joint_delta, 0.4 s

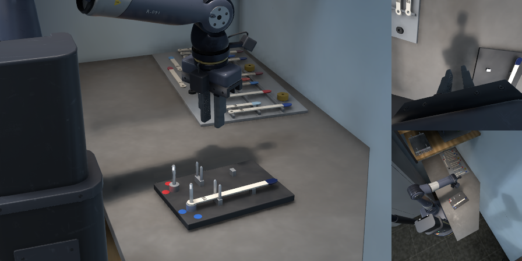R joints 81 9 96 6 71 -24, 136 -356 874, 11 -6 -99, -86 -51 -6, 24. Torso joints 293. Base. Camera -954 25 1402, 86 -27 -43, -31 -95 -1

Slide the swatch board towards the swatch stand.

R405583421548457412500 B500500500
